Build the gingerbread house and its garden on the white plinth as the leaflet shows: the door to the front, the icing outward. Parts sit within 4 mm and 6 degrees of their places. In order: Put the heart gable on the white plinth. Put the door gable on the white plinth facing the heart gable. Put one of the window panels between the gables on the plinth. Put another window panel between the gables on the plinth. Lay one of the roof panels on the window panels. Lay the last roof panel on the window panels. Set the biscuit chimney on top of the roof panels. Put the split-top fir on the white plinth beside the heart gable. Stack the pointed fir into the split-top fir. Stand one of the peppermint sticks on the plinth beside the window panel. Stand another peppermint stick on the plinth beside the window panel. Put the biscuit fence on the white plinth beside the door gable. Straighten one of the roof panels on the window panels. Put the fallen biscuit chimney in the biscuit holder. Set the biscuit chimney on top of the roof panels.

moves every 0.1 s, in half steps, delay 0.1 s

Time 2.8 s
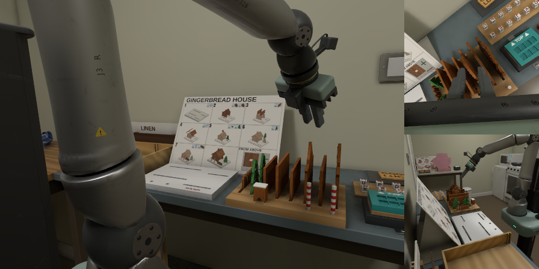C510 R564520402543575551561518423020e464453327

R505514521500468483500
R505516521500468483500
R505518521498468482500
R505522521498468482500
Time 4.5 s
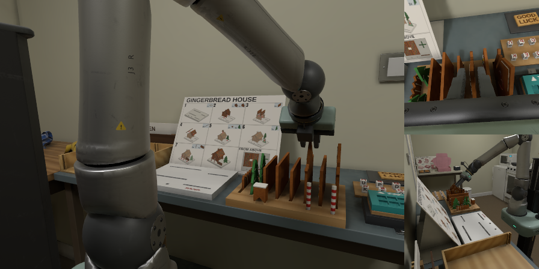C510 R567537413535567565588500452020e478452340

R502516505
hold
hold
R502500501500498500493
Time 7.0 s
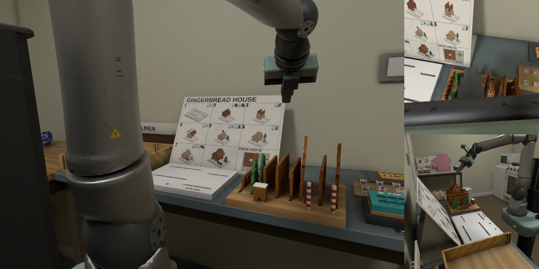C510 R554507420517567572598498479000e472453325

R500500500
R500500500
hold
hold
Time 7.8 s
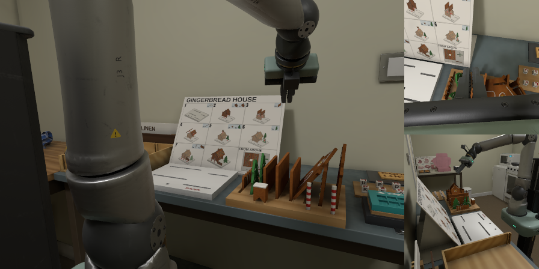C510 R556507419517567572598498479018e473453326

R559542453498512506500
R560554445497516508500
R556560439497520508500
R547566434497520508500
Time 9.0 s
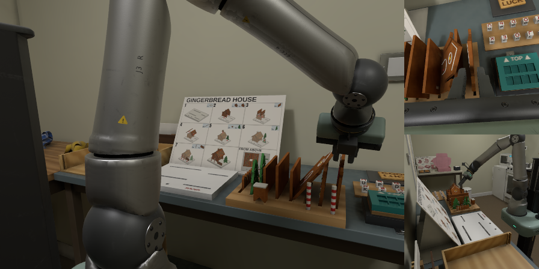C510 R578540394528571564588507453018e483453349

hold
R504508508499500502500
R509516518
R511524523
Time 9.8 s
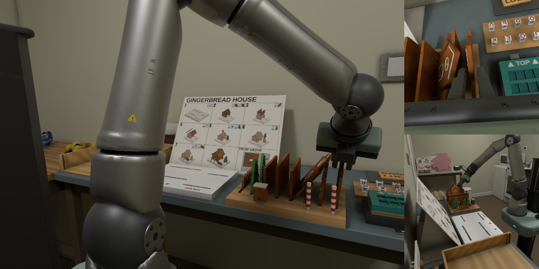C510 R581546400528572564588508453018e489456359

hold
hold
R500498500499500502493
hold
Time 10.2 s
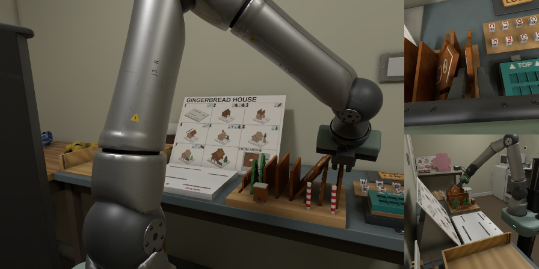C510 R581547400527572564588508453011e489456359

R500500500500500500496
hold
R498502499500500500497
hold
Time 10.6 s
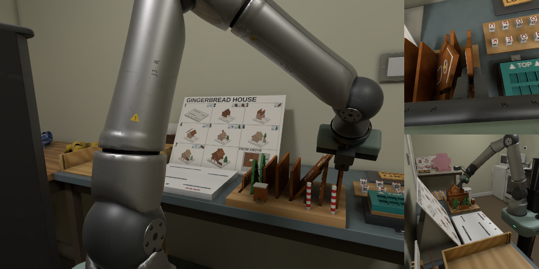C510 R581547400527572564588508453007e489456359

hold
hold
R500486500
R503470499
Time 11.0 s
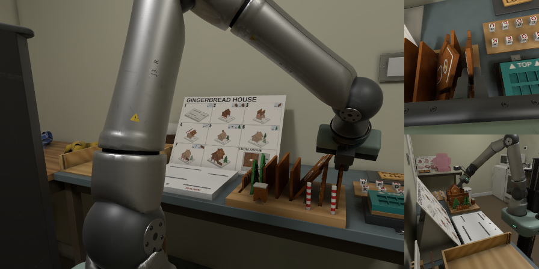C510 R581546400527572564588508453006e488456358

R503454497
R504444499500500500504
R504434499
R505428498
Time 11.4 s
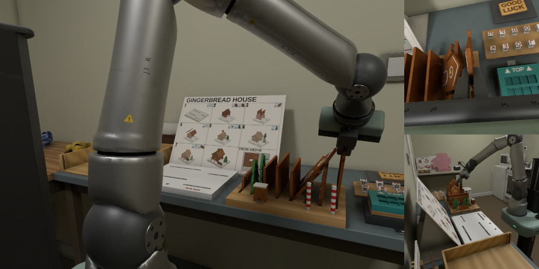C510 R582533400527572564588508453006e484454352

R505426498
R505426498
R504426499
R502428501
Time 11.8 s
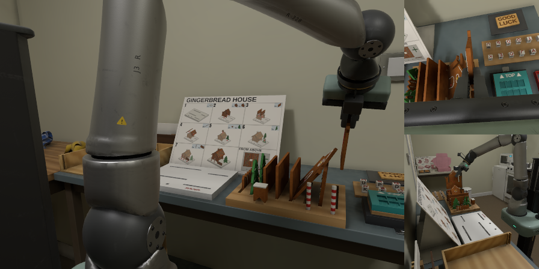C510 R583517399527572564588508453006e481452345

R489436513500506500500
R472448526498516499500
R449464541498524499500
R434478555497530501500
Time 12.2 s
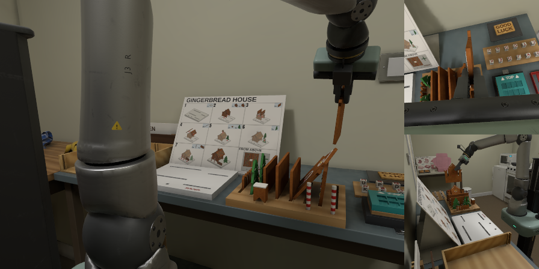C510 R577505405534573559582507443006e475452332

R426490561496534501500
R425500563496534499500
R424506560498534499500
R424512560497534501500
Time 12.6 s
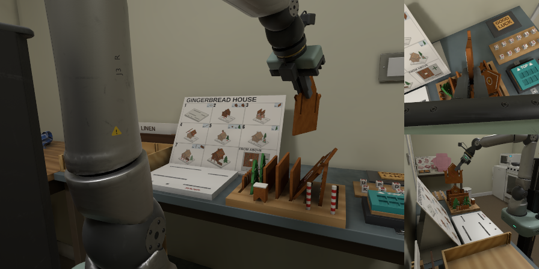C510 R560505418548574546565505424006e468452327

R423514562496532501500
R423518562496532501500
R424520560497534501500
R422520559497534501500
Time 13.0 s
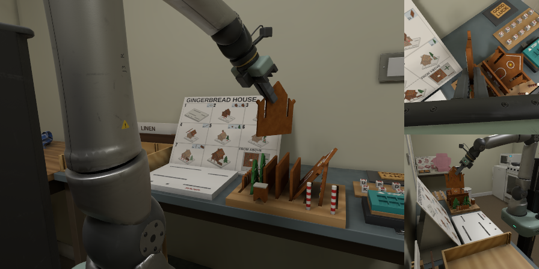C510 R543508432558576530544503410006e466452335

R424522560498534499500
R424524558498534499500
R422524557496532501500
R422526557496532501500
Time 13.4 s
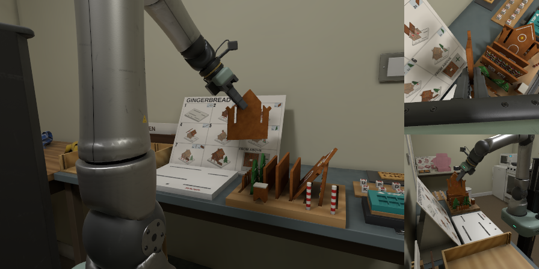C510 R525513444564576512519500402006e472452350

R422528559497532501500
R422528557498532499500
R422530557496532499500
R422532557496532501500
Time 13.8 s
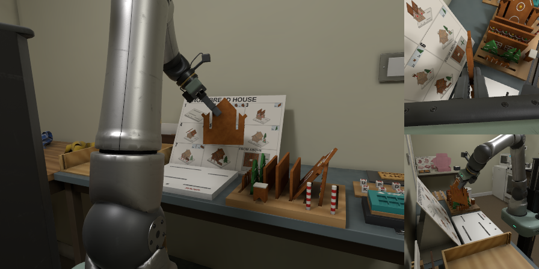C510 R505521459564576491491497400006e477458372

R422536557496530501500
R423536556496530499500
R426540554498530499500
R428544553498528499500
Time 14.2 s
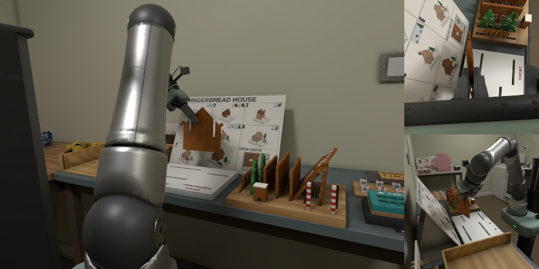C510 R490528470561576476470494405006e473471396

R435548547498526499500
R447550536497520501500
R472542520498512499500
R491532507
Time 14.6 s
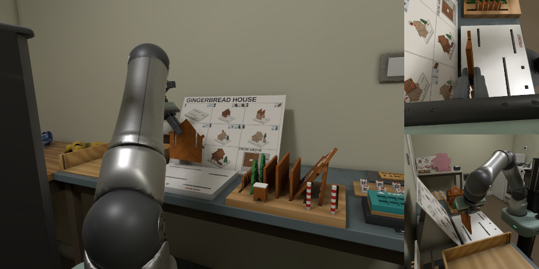C510 R479539478557575466455493411006e468484411

R497518503
hold
hold
hold
R501500496
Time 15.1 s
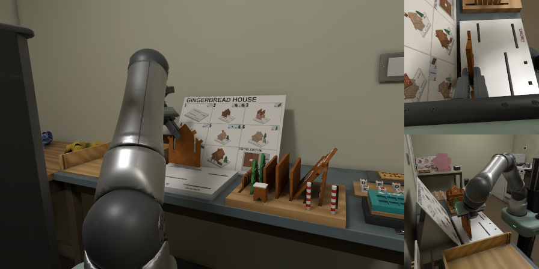C510 R478541478557575466455493411006e467485411

R502502494
R501504496
R501508498
R500510500500502500500
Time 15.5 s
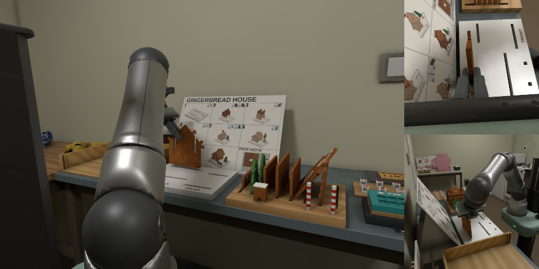C510 R479542477557575466456493411006e468484411

R502510501
R504508501
R508504501
R505504498501500496500
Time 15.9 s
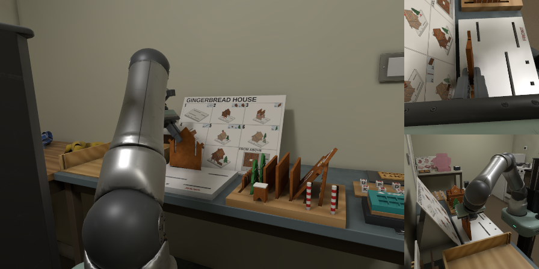C510 R480543478556575465455493411006e468485411

R498506495505500493500
R494508494506500489500
R491508495503500491500
R492508497502500494500
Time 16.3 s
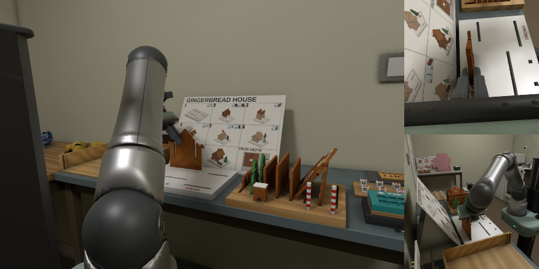C510 R478545476561573468455499411006e466484410

R496506499
R498504499
hold
hold
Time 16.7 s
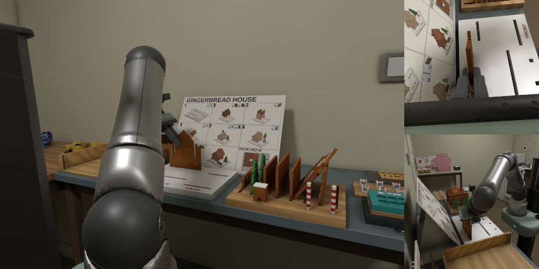C510 R478546476562572468455500411006e466484410

R500502500500500500510
R500502500500500500508
hold
hold
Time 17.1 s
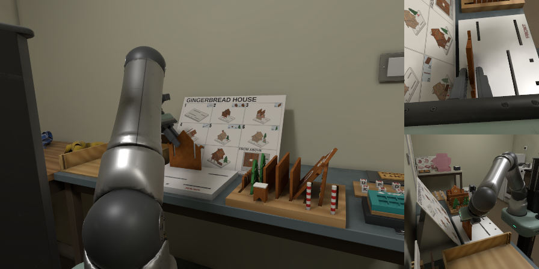C510 R478546476562572468455500411014e466484410

R497490503
R492474506
R487456506
R482442509
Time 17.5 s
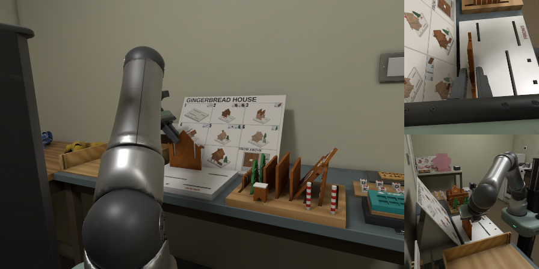C510 R476541477562572468455500411014e465484410

R490440503504494501500
R510446491507482505500
R532454475511474506506
R549466462513470507500
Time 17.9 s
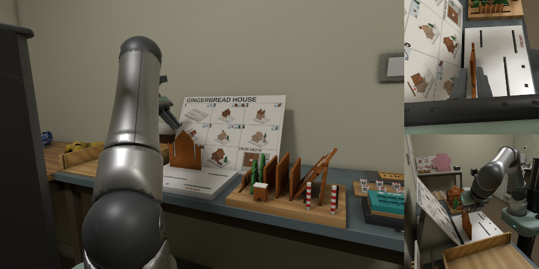C510 R478529475563575480465503406020e466475401

R564474451513466507500
R573480443514466507500
R576488440514468507500
R577492438513470507500
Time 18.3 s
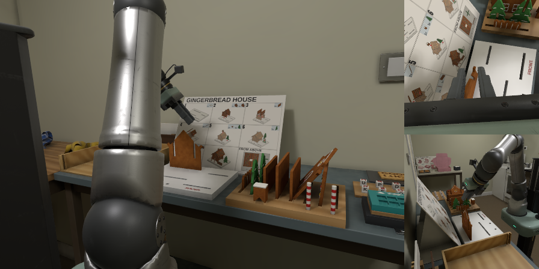C510 R494524463561579504490513401020e473458374

R577496438511472506500
R577498438511472506500
R579500439511474506500
R577502438513474507500
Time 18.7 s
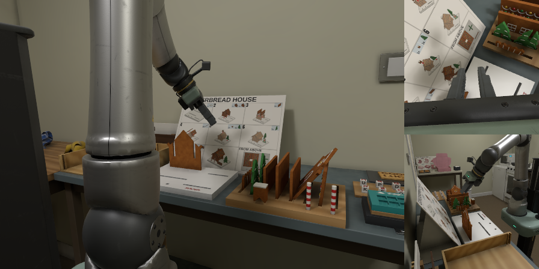C510 R512524450555580523511521403020e471452349

R579504439513474507500
R579504439511474506500
R579504439511474506500
R577504438511474506500
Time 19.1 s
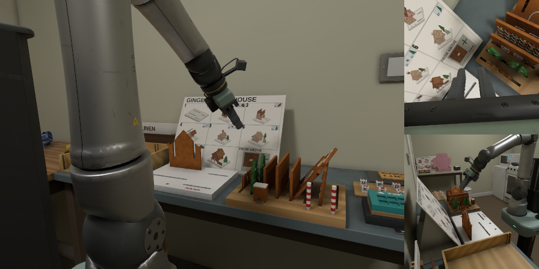C510 R532525434543580543531532410020e467452333

R577506438511472506500
R578510441509472505500
R577510438511472504500
R579510439511472504500
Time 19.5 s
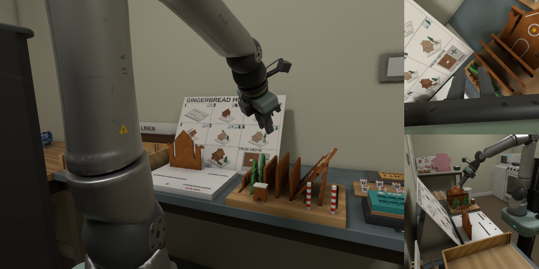C510 R547527422531577556545540420020e471452326

R578512441511472506500
R575516444510472508500
R568514446511472506500
R561510454511474504500e521504656
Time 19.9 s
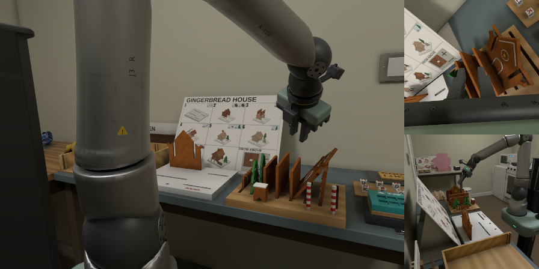C510 R564530408511573568560549437020e479452337

R558508461510476501500e543520668
R559516464511474504500
R556520469513470505500
R544524477513474507500
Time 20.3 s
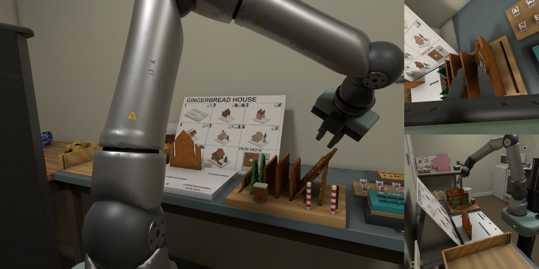C510 R575533402496567574569555453020e494459368

R526524492509482505500
R509516503506490502500
hold
R500502500
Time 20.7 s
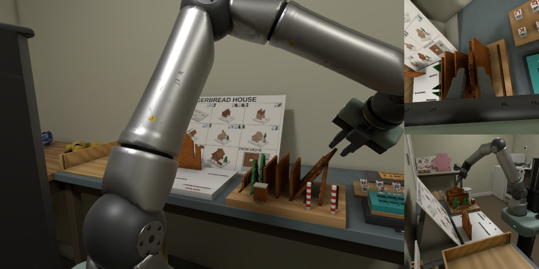C510 R579536401488564576572559462020e504464373

hold
hold
R497506508
R496512518
R495518526
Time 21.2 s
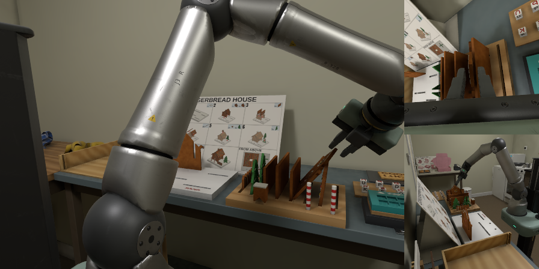C510 R579537403488564576572559462020e504465373

R497522527
R498520523
R498514516
R497508508
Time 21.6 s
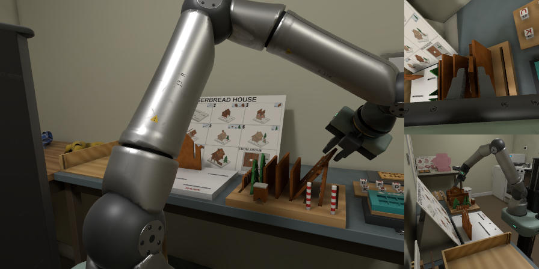C510 R578541408488564576572559462020e504466376

R499502502
hold
R500500500500500500493
R500500500
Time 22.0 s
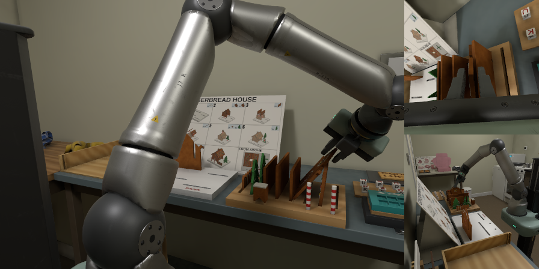C510 R578542409488564576572559462016e504466376

R500500500500500500494
R500500500500500500495
R500500500500500500497
R500500500500500500497
